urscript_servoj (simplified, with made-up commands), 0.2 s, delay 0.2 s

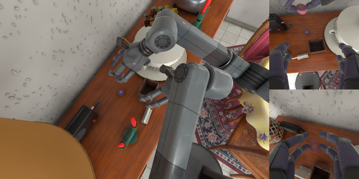R joints 56 34 -29 76 -117 77 -91, 830 -166 1326, 53 40 -75, 39 -90 -20, 32, tips 22 -26 176, 22 25 176, -22 27 177, -22 -27 177. L joints 77 1 -66 80 -137 97 -30, 646 -201 1300, 52 -4 -85, -10 -100 -2, 151, tips 22 88 176, 22 -88 176, -22 -88 176, -22 88 176. Torso joints 877. Camera 590 35 1877, 21 -29 -93, -85 -53 -3
right: servoj([0.9752, 0.5927, -0.5038, 1.3227, -2.0489, 1.3423, -1.5909])
right: rq_move(201)
right: set_thumb([0.022, -0.026, 0.176])
right: set_index([0.022, 0.025, 0.176])
right: set_middle([-0.022, 0.027, 0.177])
right: set_ring([-0.022, -0.027, 0.177])
left: servoj([1.3461, 0.0225, -1.1586, 1.4021, -2.3903, 1.6889, -0.5159])
left: rq_move(0)
left: set_thumb([0.022, 0.088, 0.176])
left: set_index([0.022, -0.088, 0.176])
left: set_middle([-0.022, -0.088, 0.176])
left: set_ring([-0.022, 0.088, 0.176])
set_torso([0.877])

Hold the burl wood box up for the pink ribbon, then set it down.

right: servoj([1.0239, 0.5848, -0.5055, 1.2940, -2.0570, 1.3794, -1.5360])
right: rq_move(202)
right: set_thumb([0.022, -0.025, 0.176])
right: set_index([0.022, 0.026, 0.175])
right: set_middle([-0.022, 0.021, 0.175])
right: set_ring([-0.022, -0.022, 0.175])
left: servoj([1.3377, -0.0669, -1.1618, 1.2285, -2.3963, 1.6643, -0.4950])
